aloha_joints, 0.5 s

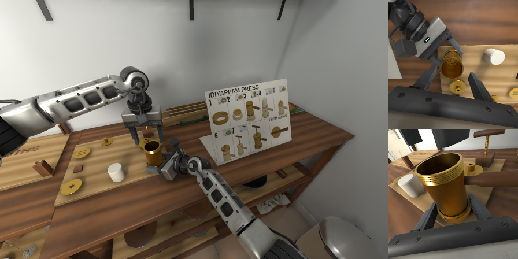R joints 28 -11 -40 68 -128 41 -46, 483 216 28, 31 86 -41, 94 -34 0, 69. L joints 80 44 -76 92 -95 98 -118, 481 222 145, -2 -1 -100, -26 97 -1, 73. Torso joints 395. Base. Camera 126 12 482, 79 11 -61, 14 -99 0
[1.404, 0.776, -1.318, 1.608, -1.663, 1.714, -2.065, 0.66, 0.491, -0.193, -0.705, 1.186, -2.242, 0.714, -0.800, 0.63, 0.395, 0.000, 0.000, 0.000]

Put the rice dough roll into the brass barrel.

[1.365, 0.912, -1.283, 1.688, -1.599, 1.657, -1.315, 0.66, 0.491, -0.193, -0.706, 1.188, -2.248, 0.717, -0.795, 0.54, 0.395, 0.000, 0.000, 0.000]
